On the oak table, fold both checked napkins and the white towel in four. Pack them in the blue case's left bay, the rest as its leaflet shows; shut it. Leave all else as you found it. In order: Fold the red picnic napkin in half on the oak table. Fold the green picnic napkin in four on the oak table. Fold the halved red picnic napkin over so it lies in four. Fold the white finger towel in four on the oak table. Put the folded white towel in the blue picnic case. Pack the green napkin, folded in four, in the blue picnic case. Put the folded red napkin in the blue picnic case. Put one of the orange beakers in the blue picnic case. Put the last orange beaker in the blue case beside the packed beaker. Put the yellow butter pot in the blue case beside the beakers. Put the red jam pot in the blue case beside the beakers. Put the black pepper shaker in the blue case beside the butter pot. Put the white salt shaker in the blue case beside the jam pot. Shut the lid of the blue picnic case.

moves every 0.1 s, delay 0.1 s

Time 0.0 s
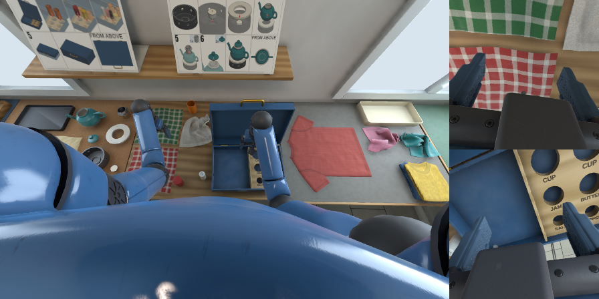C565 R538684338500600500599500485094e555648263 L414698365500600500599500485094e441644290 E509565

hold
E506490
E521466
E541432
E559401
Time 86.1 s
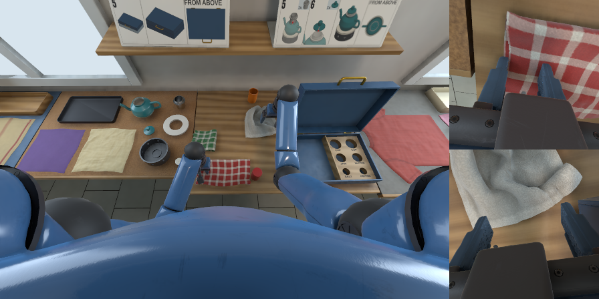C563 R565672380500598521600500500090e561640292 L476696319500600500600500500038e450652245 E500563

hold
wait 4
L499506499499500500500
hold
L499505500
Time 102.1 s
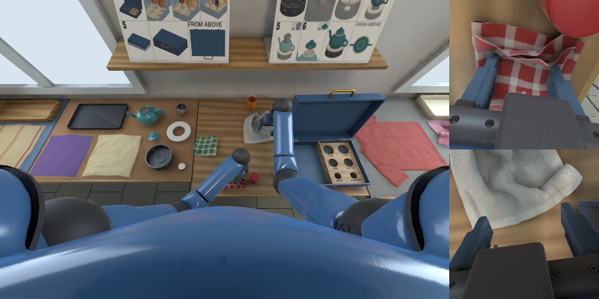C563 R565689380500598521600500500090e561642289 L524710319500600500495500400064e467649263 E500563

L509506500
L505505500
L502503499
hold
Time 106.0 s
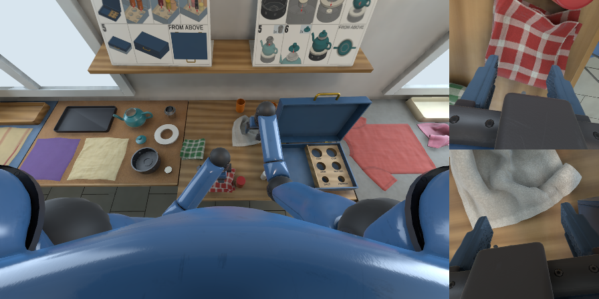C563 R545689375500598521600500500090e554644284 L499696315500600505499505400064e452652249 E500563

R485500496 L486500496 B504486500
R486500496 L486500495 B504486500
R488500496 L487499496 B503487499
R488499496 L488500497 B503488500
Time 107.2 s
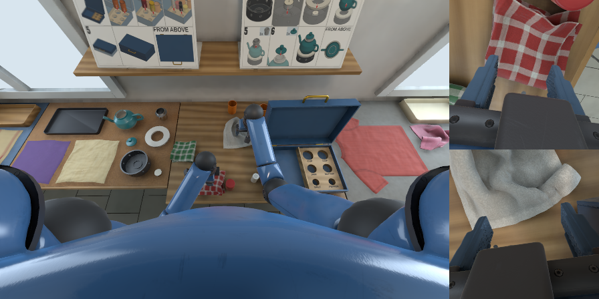C563 R534689371500598521600500500090e551645282 L487696311500600505499505400064e447652241 E500563

hold
R500498494500497499497 L500499506
R501495488500493499500 L502498513500500500496
R503493482499489498500 L504498521
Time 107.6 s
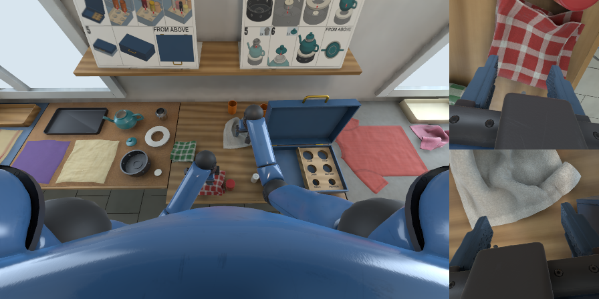C563 R534687368499598521600499508087e552646280 L488696315500600505499505400064e449652243 E500563

R504492478499486497492 L504498526499500500493
R503492477499485497500 L504497528
R503492478498484497495 L505497528500500500493
R503493479498484497500 L505498526
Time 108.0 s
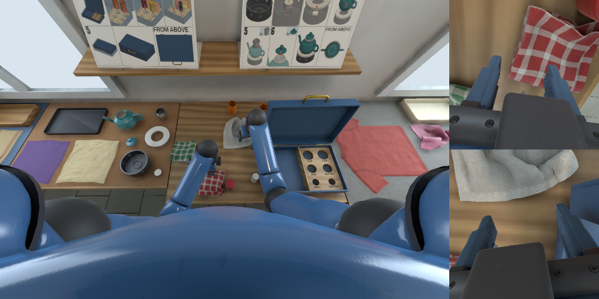C563 R536684358499598519595495531073e553648273 L490695327500600504500504400053e454652254 E500563

R503494481499485497496 L505498525500499500496
R503496483499485496500 L505499523
R504497484499484496496 L506499522500500500500
R504497486499484497500 L507499521
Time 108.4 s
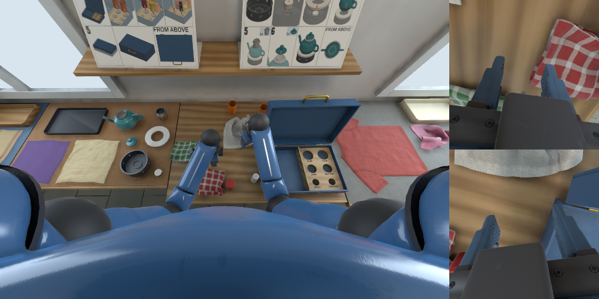C563 R537682351500598518586491550065e554650267 L492695336500600503500503400049e458651263 E500563

R505498487499485498495 L507500520499500500496
R505499489499485498500 L507500518
R505499489499485497496 L508500517
R505499489499485497500 L509501517500500500500
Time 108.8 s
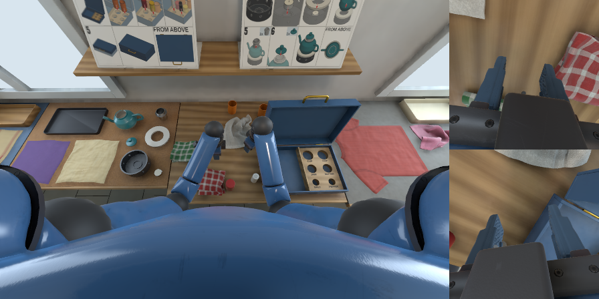C563 R539681346500599516572489569056e555651263 L495695345500600502500502400045e462648272 E500563

R505499490499484498496 L509501516500500500496
R505499491499484498500 L509501516
R505499491500485497496 L510502516499500500500
R504499492500485497500 L510502515
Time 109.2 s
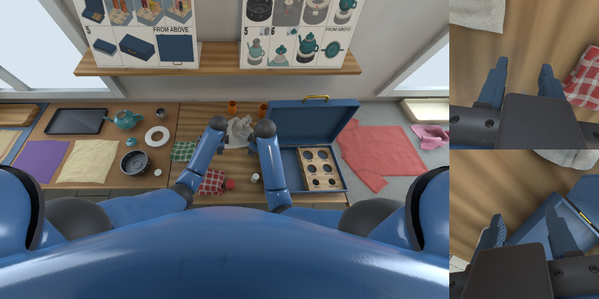C563 R542681341500599516551487585048e556651259 L500696353500600501500501400041e466645279 E500563

R504499492499484498496 L509502515500500500496
R504499492499484498500 L509503515500500500500
R503500492499485497496 L509503515
R502500492499485497500 L509504515
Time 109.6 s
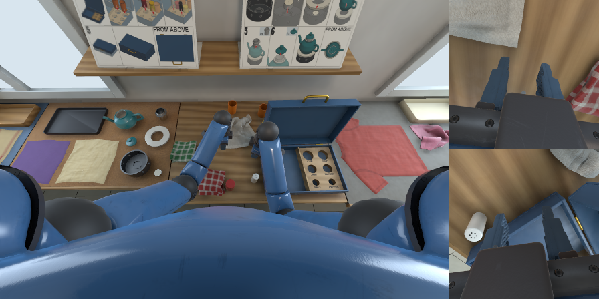C563 R543681339500599514531486594040e557652257 L503697359500600501500501400037e469641286 E500563

R501499491500485498497 L509506515499500500500
R500500491500485498500 L508512515
R500500493500485498500 L507518514
R500500494500488498500 L506519512
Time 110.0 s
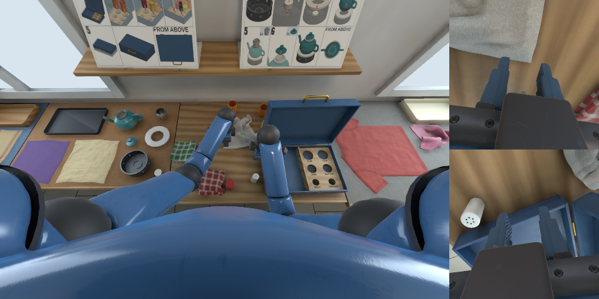C563 R543681335500599514508486599037e557652254 L507703365500600499500499400037e473636294 E500563

R500500495500492498500 L504516509
R500500498500495499500 L502509504
hold
R500499500
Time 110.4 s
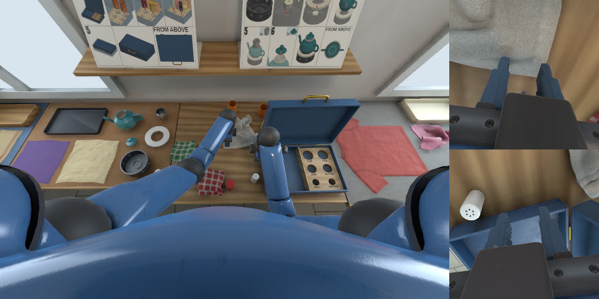C563 R543681334500599514499486599037e558652252 L508707367500600499500499400037e474634297 E500563

hold
hold
hold
L500502500
L499505500
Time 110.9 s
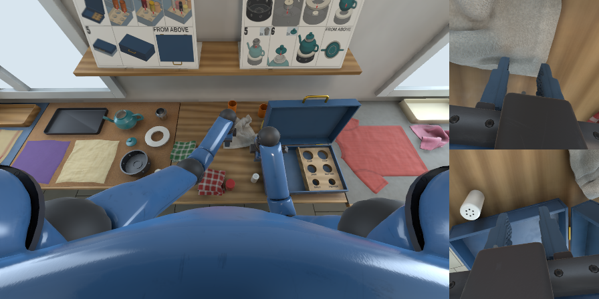C563 R543681334500599514500486599037e558652252 L508708367500600500500500400037e474634297 E500563

L499508499
L499509499501500499500
L499508499
L499506499
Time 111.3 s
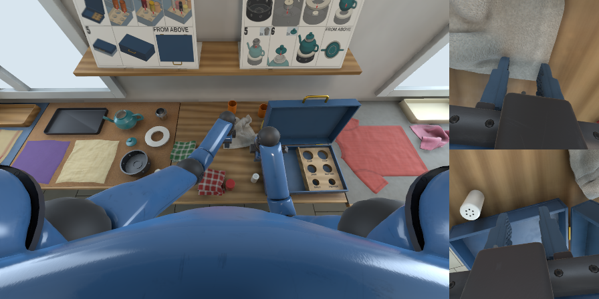C563 R543681334500599514500486599037e558652253 L508711367501600500500500400037e474634297 E500563

hold
L500500500500500500497
L500500500500500500508
hold
hold
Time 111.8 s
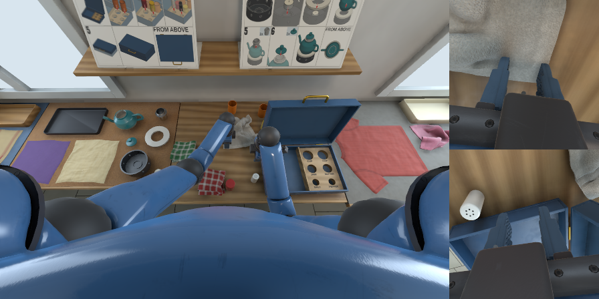C563 R543681334500599514500486599037e558652253 L508712367501600500500500400034e474634297 E500563

hold
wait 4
L500501500
L500502500
hold
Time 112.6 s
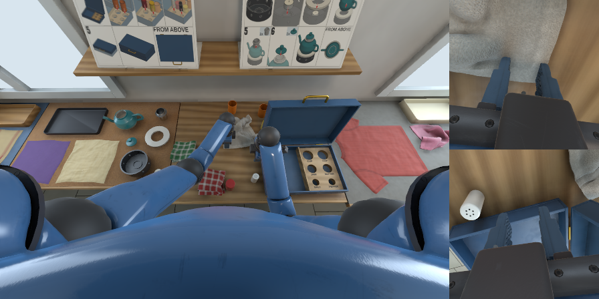C563 R543681334500599514500486599037e558652253 L508712367501600500500500400035e474634297 E500563

hold
L500502500
hold
hold
hold
L500502500
L500502500500500500496
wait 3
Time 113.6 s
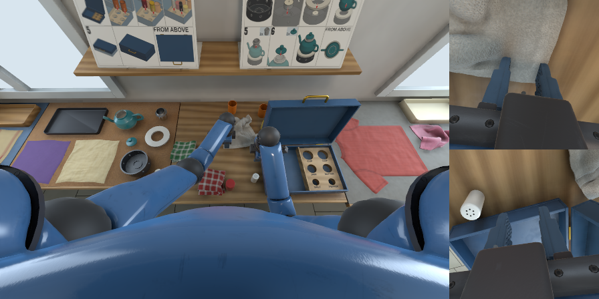C563 R543681334500599514500486599037e558652253 L508712368501600501500501400032e474634297 E500563

L500503499
L500502499
L500502499500500500496
hold
hold
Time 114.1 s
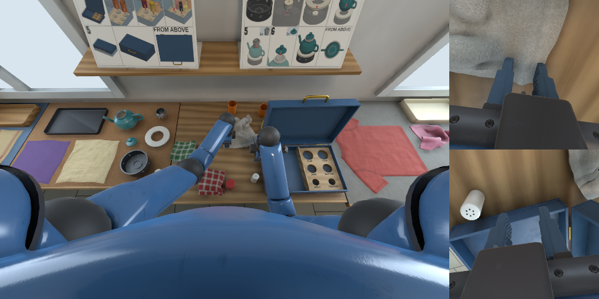C563 R543681334500599514500486599037e558652253 L508712367501600501500501400028e474634297 E500563

hold
L500503500499500500495
hold
L500502499
hold
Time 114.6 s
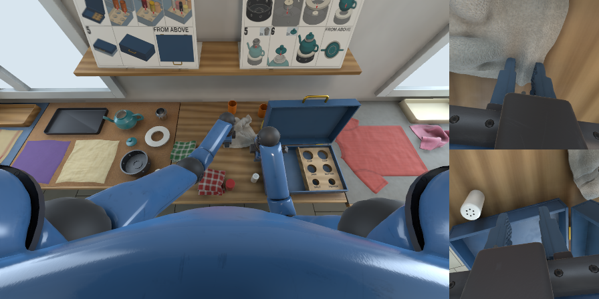C563 R543681334500599514500486599037e558652253 L508712368501600500500500400023e474634298 E500563

L500503499500500500496
hold
hold
hold
L499502499500500500496
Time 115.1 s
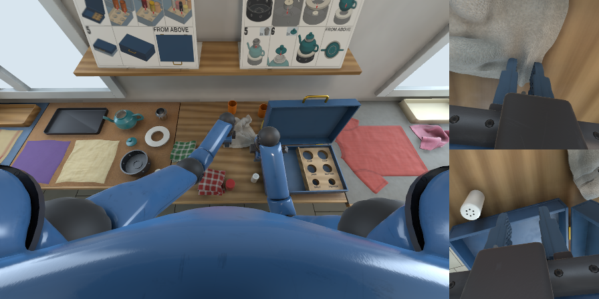C563 R543681334500599514500486599037e558652253 L508712368501600501500501400019e474634297 E500563

hold
L499503499
hold
L499503499499500501496
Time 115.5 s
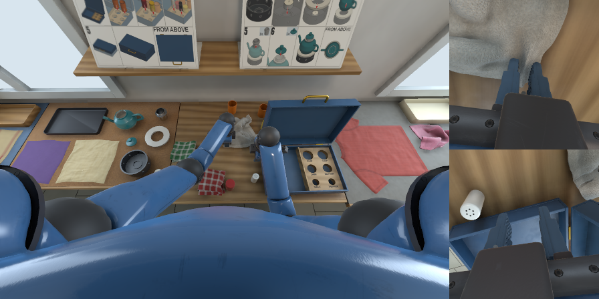C563 R543681334500599514500486599037e558652253 L508712368501600501500501400012e474634297 E500563

hold
hold
L500503500500500500500
L500503499500500500495
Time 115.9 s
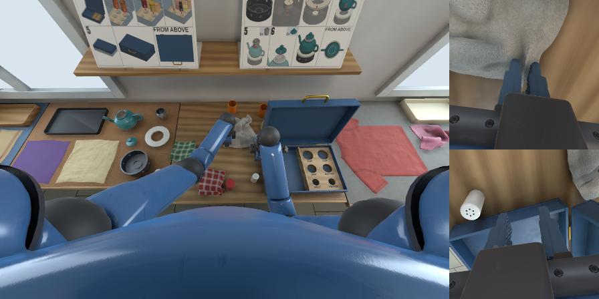C563 R543681334500599514500486599037e558652253 L508712368500600501500501400007e475634298 E500563

hold
L499503499
hold
hold
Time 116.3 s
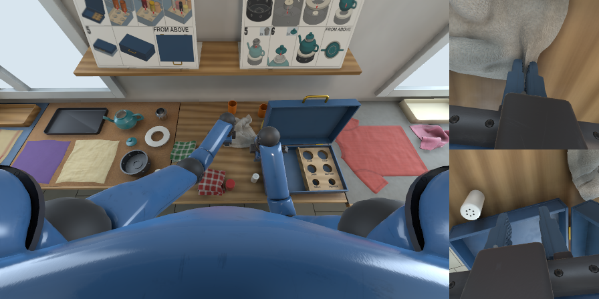C563 R543681334500599514500486599037e558652253 L508712368500600501500501400006e474634297 E500563

hold
hold
hold
hold
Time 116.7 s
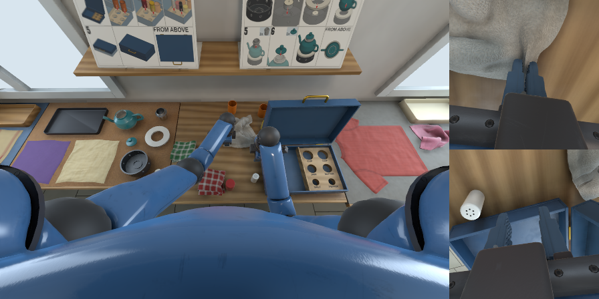C563 R543681334500599514500486599037e558652253 L508712368500600501500501400006e474634297 E500563

hold
hold
hold
hold
hold
hold
hold
hold
L499502499
hold
L499503499
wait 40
L498500499
L497496498
L493493497499500500500
L490490497
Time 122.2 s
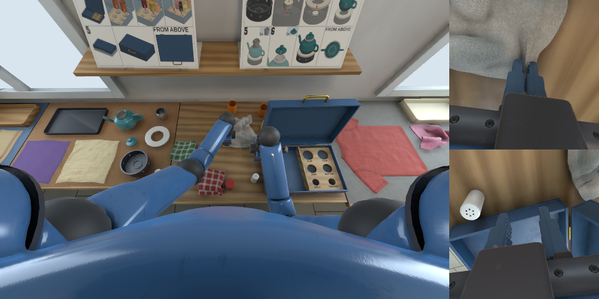C563 R543681334500599514500486599037e558652252 L507711367500600500500500400006e473635296 E500563

L487490496
L485493495
L484496494
L485498494
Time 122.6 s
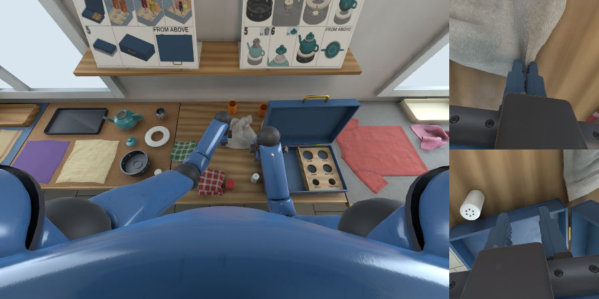C563 R543681334500599514500486599037e558652253 L500708365500600500500500400006e469639292 E500563

L486499494
L485499494
L485499494
L486499493
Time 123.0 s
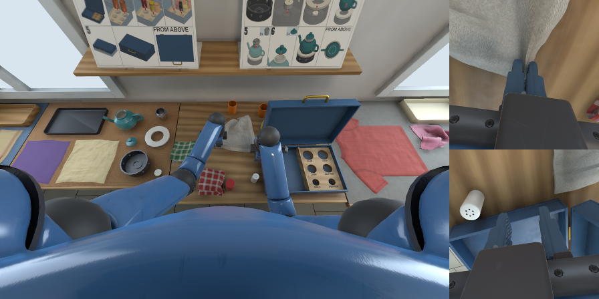C563 R543681334500599514500486599037e558652252 L494707362500600500500500400006e466642287 E500563

L486499494
L485499493
L485499493
L485500492
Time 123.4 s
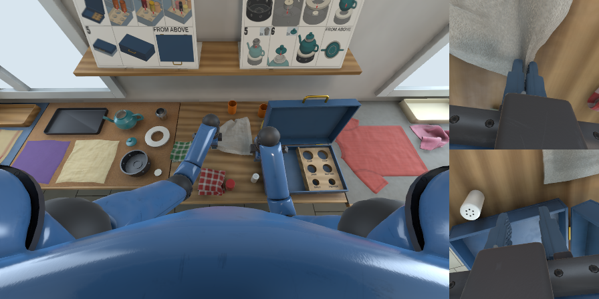C563 R543681334500599514500486599037e558652253 L487707359500600500500500400006e462644283 E500563

L485500492
L485500492
L485499492
L485500491
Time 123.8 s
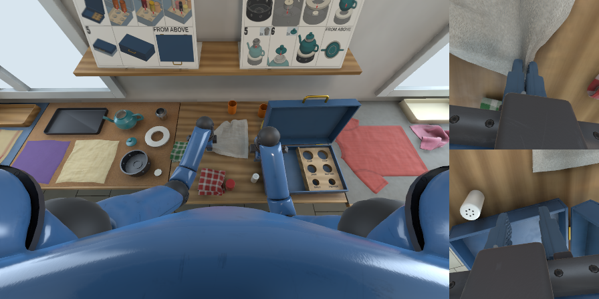C563 R543681334500599514500486599037e558652253 L481707356500600500500500400006e459646279 E500563

L485500491
L485500491
L488499493
L491500494
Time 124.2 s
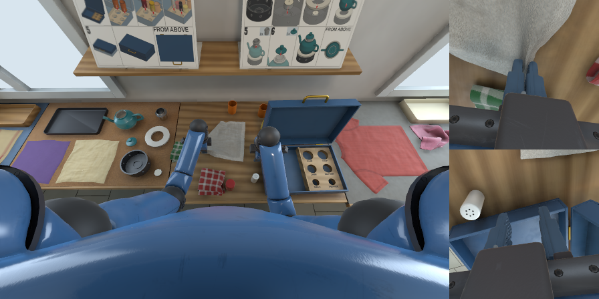C563 R543681334500599514500486599037e558652253 L475707352500600500500500400006e457648274 E500563

L495500497
hold
hold
hold
R494503502499501500500
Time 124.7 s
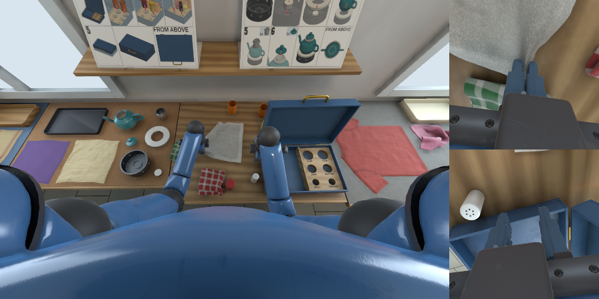C563 R543681334500599514500486599037e558652253 L473707351500600500500500400006e456648273 E500563

R488508505498502500500
R482514509497503500500
R478518511497503501500
R478520511496503501500
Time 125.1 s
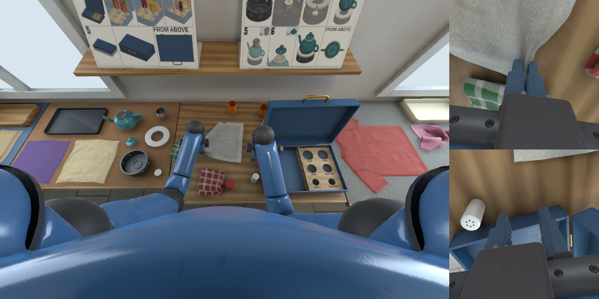C563 R537685337501599511503489599037e556652258 L473707351500600500500500400006e456648273 E500563

R480521510496504501500
R483523509497504501500
R485524508497503500500
R486525508496502500500
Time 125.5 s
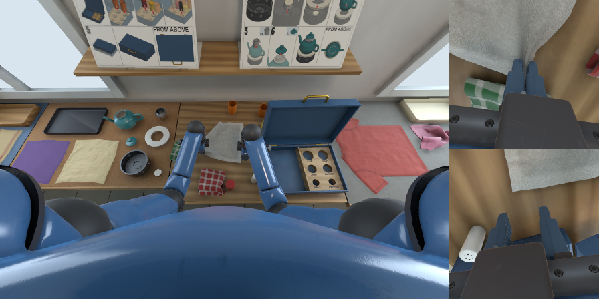C563 R529695341500600505509495599037e553651264 L473707351500600500500500400006e456648273 E500563

R488525508497501500500
R491522506498501501500
R494516503498501501500
R498508501
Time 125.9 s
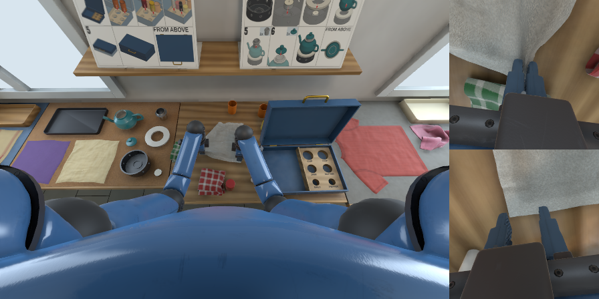C563 R524706344500600500511500599037e551649269 L473707351500600500500500400006e456648273 E500563

R500502500
hold
hold
R499502500
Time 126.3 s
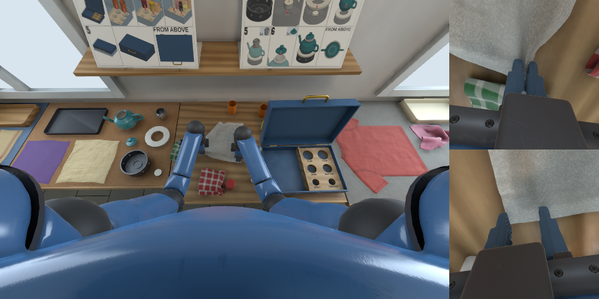C563 R524707344500600500511500599037e551649269 L473707351500600500500500400006e456648273 E500563

R499505500
R499507501
R499509501500501499500
R499508500
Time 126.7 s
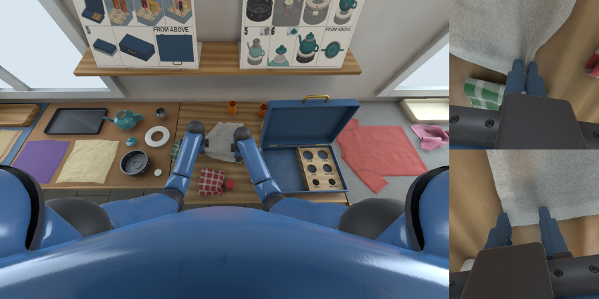C563 R524710345500600500511500599037e551649270 L473707351500600500500500400006e456648273 E500563

R499506500
hold
R500500500501500500497
R500499500501500500496
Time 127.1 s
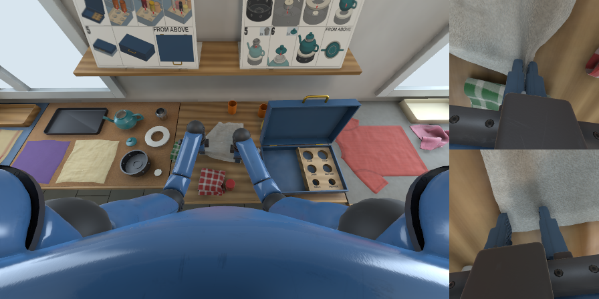C563 R523712345500600500512500599038e551649269 L473707351500600500500500400006e456648273 E500563

R500500500500500500508
hold
hold
hold
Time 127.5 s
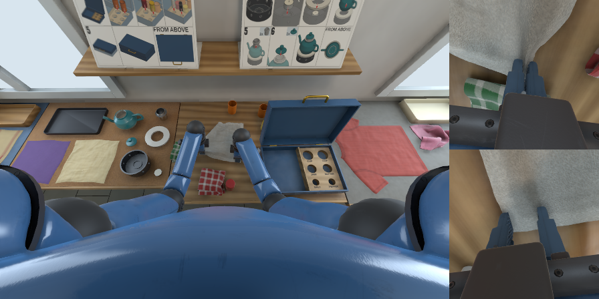C563 R523712345500600500512500599035e551649270 L473707351500600500500500400006e456648273 E500563

hold
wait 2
R500502500
R500503500
R500503500
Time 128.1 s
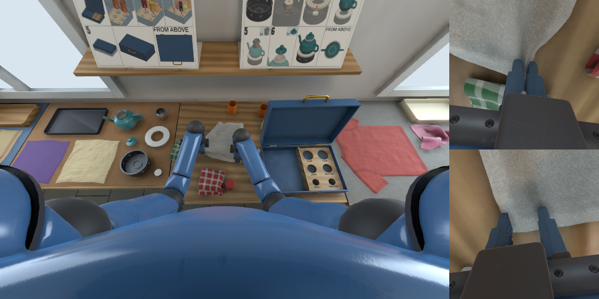C563 R523712345500600500512500599035e550649270 L473707351500600500500500400006e456648273 E500563

R500503500
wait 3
R500503500
hold
R500503500500500500496
hold
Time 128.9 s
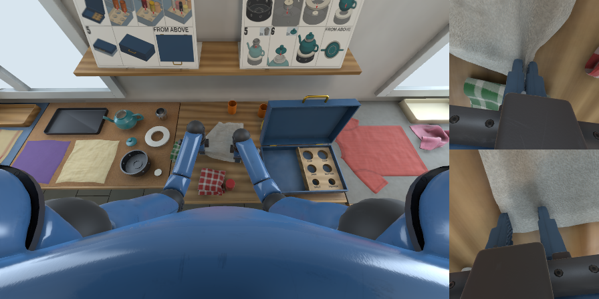C563 R523712345500600500512500599035e550649270 L473707351500600500500500400006e456648274 E500563

hold
R500503499
R500502499500500500496
hold
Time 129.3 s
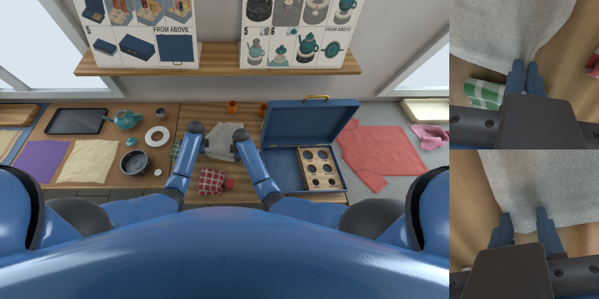C563 R523712345500600501512499599028e550649270 L473707351500600500500500400006e456648273 E500563

R500503499
hold
R500503499499500500495
hold
hold
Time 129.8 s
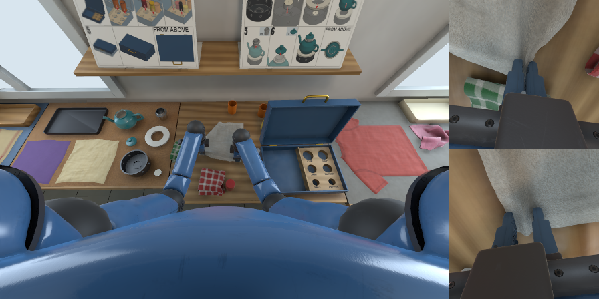C563 R523712345500600500512499599023e550649270 L473707351500600500500500400006e456648273 E500563

hold
R501503499500500500496
hold
hold
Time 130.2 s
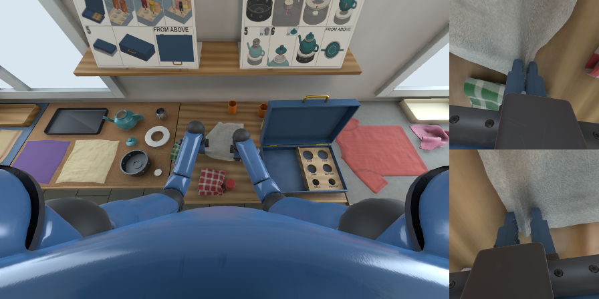C563 R523712345500600501512499599020e551649270 L473707351500600500500500400006e456648273 E500563

hold
R500503499499500500495
hold
hold
hold
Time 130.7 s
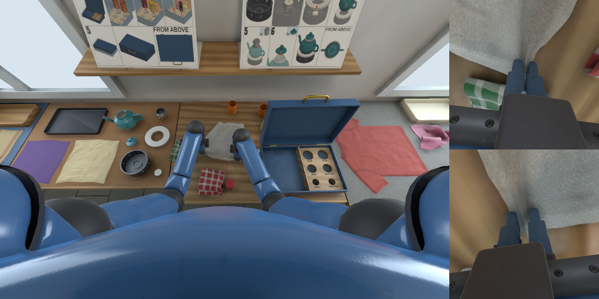C563 R523712345500600500512500599015e550649270 L473707351500600500500500400006e456648273 E500563

R501503499500500500492
R501503499500500500492
hold
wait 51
R501499500500499500500 L500498499501500500500
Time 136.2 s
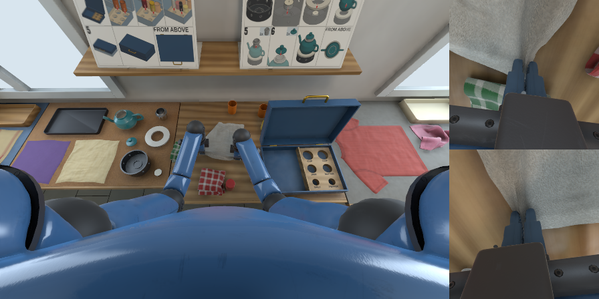C563 R523712345500600501512499599006e551649270 L473707351500600500500500400006e456648273 E500563

R501494502501497500500 L499496499502500500500
R502488505502496499500 L499494498503500501500
R502482508503495499500 L499491498504501501500
R501480509504494500500 L499489498504501500500
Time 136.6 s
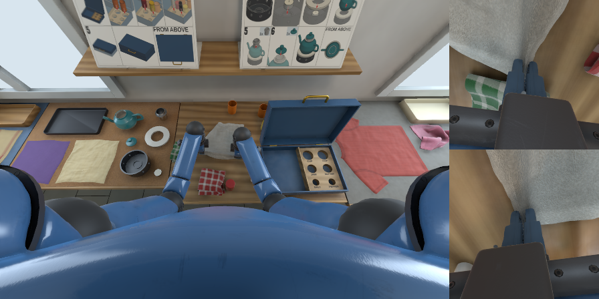C563 R524706348500600505505495600006e551649270 L473703350500600505499505400006e456649270 E500563

R501480509505494500500 L499488499505500500500
R501480509505496499500 L500486502506500500500
R500480509506498500500 L500484504506500500500
R499480509507499500500 L500482507506500500500
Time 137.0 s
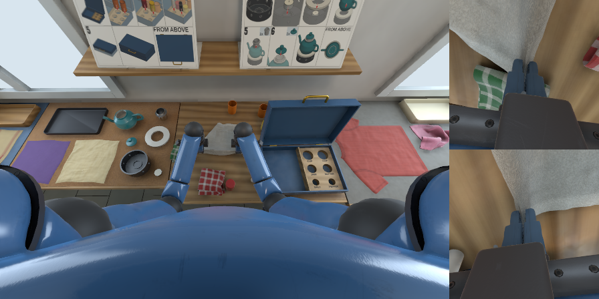C563 R524699351500599512500488599006e551649270 L473698351500599512499512401006e455650266 E500563

R500481509507500500500 L500480510507500500500
R500481510507500500500 L500479512507500500500
R500481510507500500500 L500480512507500500500
R500481511508500500500 L500480512508500500500
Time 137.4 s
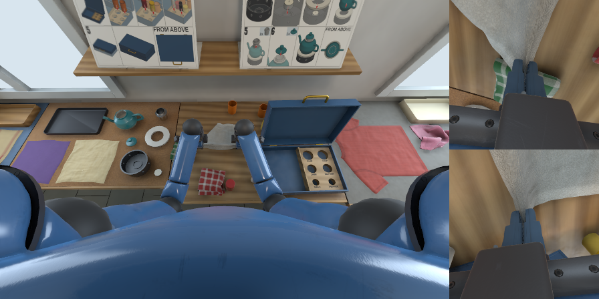C563 R524689356500597524500476597006e551649269 L473688356500597524499524403006e455650267 E500563

R500481511508500500500 L500481512508500500500
R500481511508500500500 L500481511508500500500
R500481512509500500500 L500481512509500500500
R500482513509500500500 L500482512509500500500
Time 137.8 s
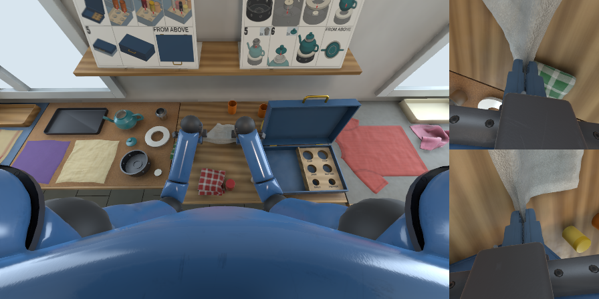C563 R524682361500594534500466594006e551649269 L473681361500594535500535406006e455650266 E500563

R500482512508500500500 L500482512508500500500
R500481512508500500500 L501481512509500500500
R500482512509500500500 L501482511509500500500
R500482511509500500500 L500482511508500500500
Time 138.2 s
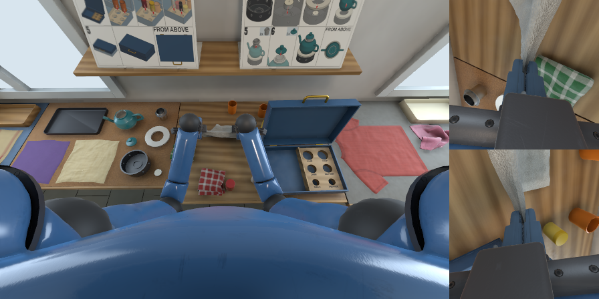C563 R524674366500589546500454589006e551649269 L473673366500588547500547412006e455650266 E500563

R500482510509500500500 L500481511509500500500
R500481510509500500500 L500481510510500500500
R500481510510500500500 L500482509510500500500
R500481510510500500500 L500481509510500500500
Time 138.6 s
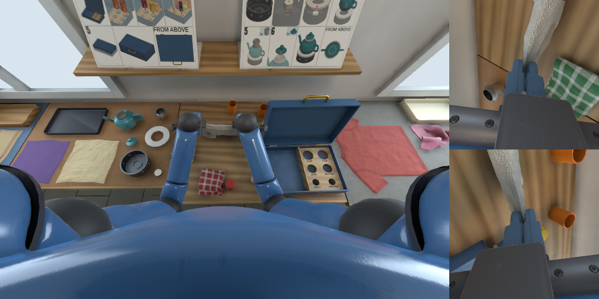C563 R524665371500580560500440580006e551649268 L473664371500580560500560420006e455650266 E500563

R500481509510500500500 L500481509510500500500
R500481509511500500500 L500481509510500500500
R500481508511500500500 L500481508510500500500
R500481508510500500500 L500481508510500500500
